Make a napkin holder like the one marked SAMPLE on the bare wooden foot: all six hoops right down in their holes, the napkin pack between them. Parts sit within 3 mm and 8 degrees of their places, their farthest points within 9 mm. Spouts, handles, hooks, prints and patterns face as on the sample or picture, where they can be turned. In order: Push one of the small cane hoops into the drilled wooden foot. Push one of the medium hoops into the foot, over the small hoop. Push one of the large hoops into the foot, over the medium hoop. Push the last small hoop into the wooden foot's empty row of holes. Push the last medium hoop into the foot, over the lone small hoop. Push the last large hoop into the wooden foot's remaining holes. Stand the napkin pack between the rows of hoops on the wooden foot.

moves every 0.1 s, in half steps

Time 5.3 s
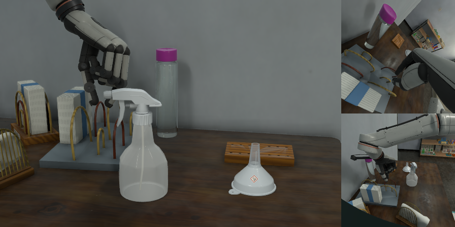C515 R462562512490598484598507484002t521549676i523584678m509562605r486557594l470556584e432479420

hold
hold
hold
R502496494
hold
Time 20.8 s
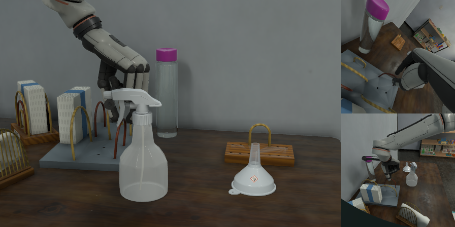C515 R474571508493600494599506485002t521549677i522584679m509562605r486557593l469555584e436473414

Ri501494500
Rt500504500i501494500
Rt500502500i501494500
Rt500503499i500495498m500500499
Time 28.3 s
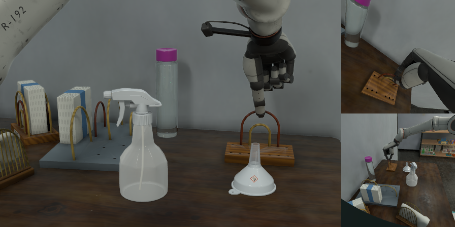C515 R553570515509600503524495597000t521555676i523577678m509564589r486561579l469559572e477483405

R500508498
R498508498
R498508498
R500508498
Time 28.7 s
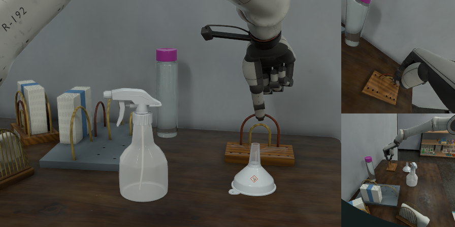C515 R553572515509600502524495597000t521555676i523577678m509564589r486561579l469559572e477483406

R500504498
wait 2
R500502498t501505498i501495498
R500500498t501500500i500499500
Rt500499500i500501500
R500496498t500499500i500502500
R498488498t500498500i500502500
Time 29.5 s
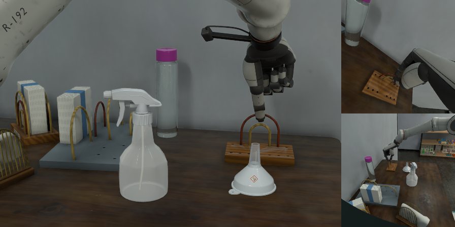C515 R553572515509600502524496597000t521553676i523579679m509564589r486561579l469559572e478483406

R496480498t500497500i499503500
R490468499502496500500t500495500i499506500m500498504r500497504l501498504
R480464500502490500500t500497500m500496506r500496505l500498504
R462470501502482498500t500499500m500499510r500499507l501497508
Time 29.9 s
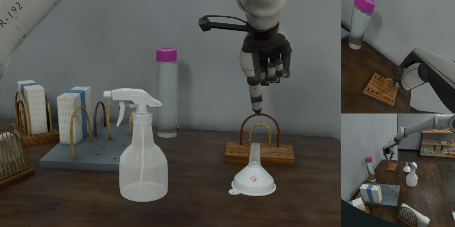C515 R550565516510599504519494598002t521549676i522584678m509561595r486558584l469557576e476481404

R444482502502474498500i500501500m500500506r500499505l500499505
R432490503504468498500m500500504l500500504
R430488503504466498500m499500503r500500503l501500502
R430488503504466496500m499500503r500501504l501500502
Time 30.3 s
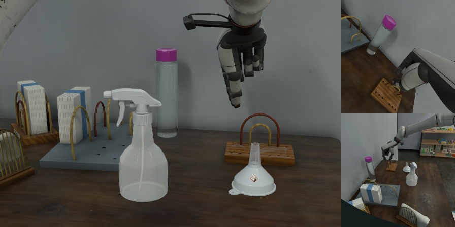C515 R536563517511599509496492600003t521549676i522584679m509561601r486558590l469556582e472476402

R428490504504464496500m500500503r500500503l501500502
R428490504502464496500m500500503r500500503l500500502
R428490504502464498500m500501503r500499502l500499502
R428488504502466498500
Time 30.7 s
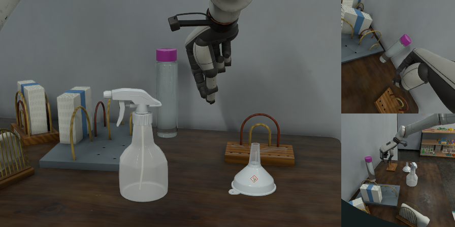C515 R520561518513598514469491594003t521549676i522584678m509562605r486557593l469556584e468472401

R430488503502466496500
R430488505502466494500l501500500
R428490508504464494500
R431490509502464494500
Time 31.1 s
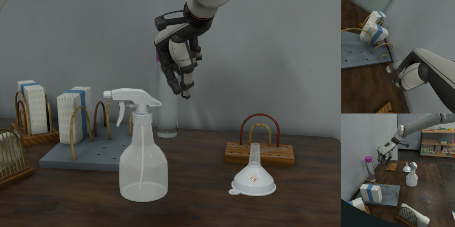C515 R505559520514597520445491583003t521549676i522584678m509562605r486557594l470555585e463470401

R433490511502466494500
R435490513502466494500
R433488515502466494500
R435488519501466492500
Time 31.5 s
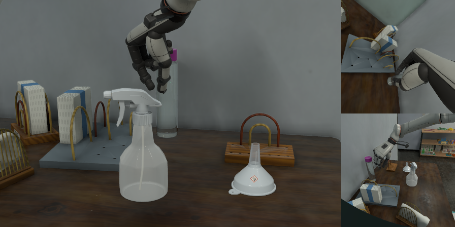C515 R490557524515596525425495566003t521549676i522584678m509562605r486557594l470555585e460470403

R435490521501466492500
R438490525501466490500
R440490529501468490500
R440488535501468490500
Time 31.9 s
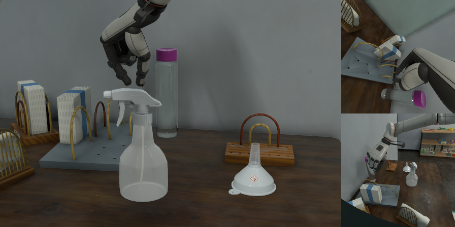C515 R477555531516594529411501545003t521549676i522584678m509562605r486557594l470555585e457473408

R443490539501466490500
R447492540501468490500
R451496538501472490500
R460504531501478492500
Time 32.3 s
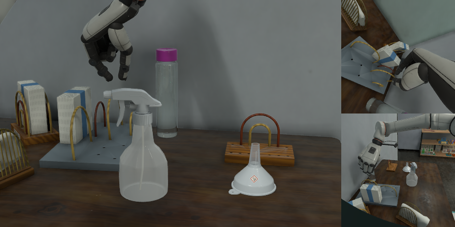C515 R465554540517593534403509523003t521549676i522584678m509562605r486557594l470555585e454481417

R470510524502482494500
R485514515502490496500
R494514506
hold
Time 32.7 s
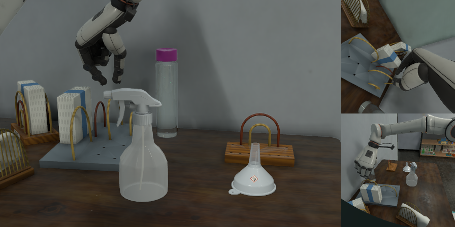C515 R462557543517592535402512517003t521549676i522584678m509562605r486557594l470555585e453486422

hold
hold
R500498496500498500500
hold
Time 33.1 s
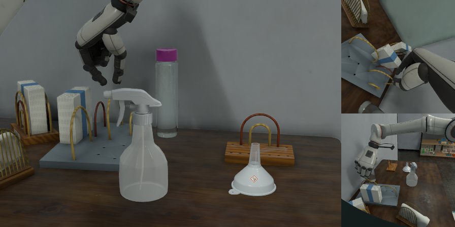C515 R462557543517592535402512516003t521549676i522584678m509562605r486557594l470555585e453486422

hold
R502498498
hold
R502502498
R502506498
R502518500502502500500
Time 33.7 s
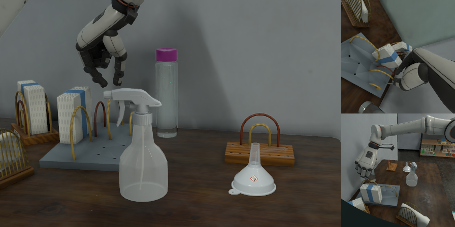C515 R463559544517592535402512516003t521549676i522584678m509562605r486557594l470555585e453487422

R504528502
R504530502
R504522502
R502512500
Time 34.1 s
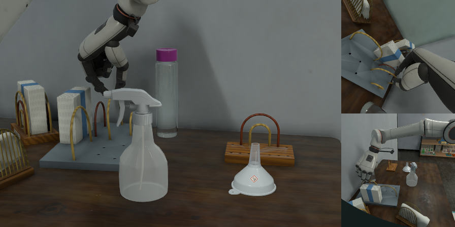C515 R463565545517592535402512517003t521549676i522584678m509562605r486557594l470555585e454488423

hold
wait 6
R502498496
hold
hold
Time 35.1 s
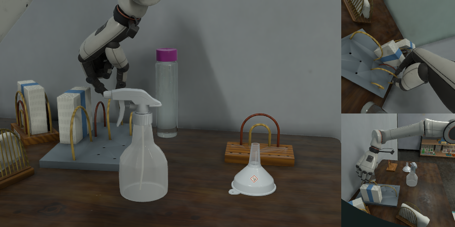C515 R464565544517592536402512517003t521549676i522584678m509562605r486557594l470555585e454488423

hold
R498500498t500504500i500494500
R498502498
R498502498t500504500i501493499
Rt500504500i501493499
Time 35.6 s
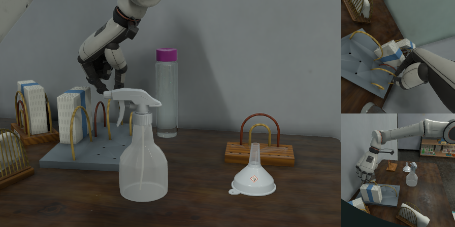C515 R463566545517592535402512517000t521553677i523578678m509562605r486557594l470555585e454488423

Rt500504500i501495500
Rt500503499i500497499m500500499
Rt501507497i501493497m500500496r500501497l500501497
Rt501511496i502490496m500499495r500500496l501500496
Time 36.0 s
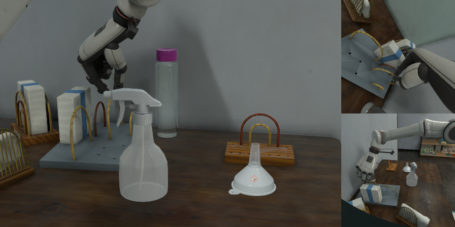C515 R463566545517592535402512517000t521554676i523576678m509562603r486557592l470556583e454488423

Rm500500495r500500496l501501496
Rt501511497i502489496m500500495r500500496l501501496
Rm500500496r500500496
R504492498500500504500m500500496r500501496l500501497
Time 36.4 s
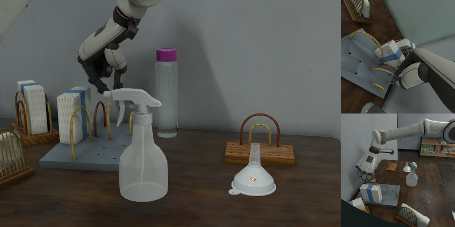C515 R463566545517592535402511517000t521554676i524576678m509562597r486557586l470557578e454488423

R506486498500502506500m500500496r499501496l500501497
R508480495503504508500m500500496r499501496l500501497
R508474495503506510500m500500496r500501496l500501497
R508462495503504508500
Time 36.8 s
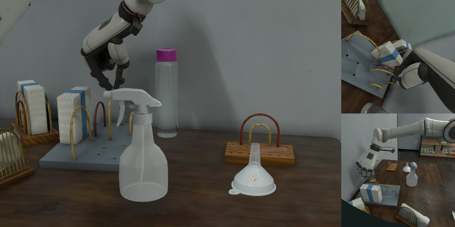C515 R465561544512592536402505520000t521554676i524576678m509562591r486558581l469559574e455488422

R508450495500504506500m500501497r500502498l500501498
R511432489500508504500
R520424478498512502500
R535438459496522504500m500501499r499502499
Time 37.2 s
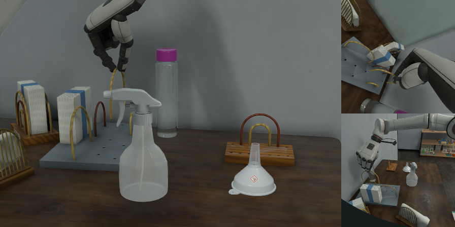C515 R468547541512593535404502528000t521554676i524576678m509563589r486560580l469559573e456483419

R548464444492532507500
R555480438492536507500
R556484440494536504500
R560488447494538502500
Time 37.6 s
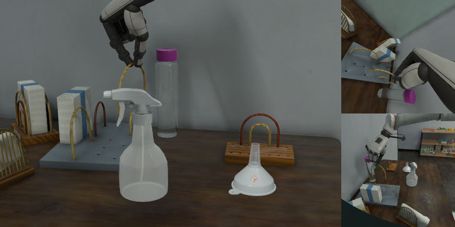C515 R480543528516595527415500553000t521554676i524576678m509564589r485561579l469560572e456471407

R563488457494536502500
R564488467494536502500
R566488473496536500500
R566488477496536498500
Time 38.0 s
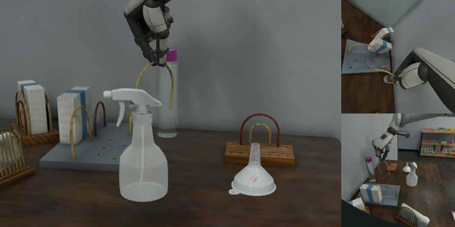C515 R495541521520596518433500574000t521554676i524576678m509564589r485561579l469560572e457466400

R571488481496538498500
R571486487498538498500
R573488488498536496500
R574488492498536496500t502511497i501490497
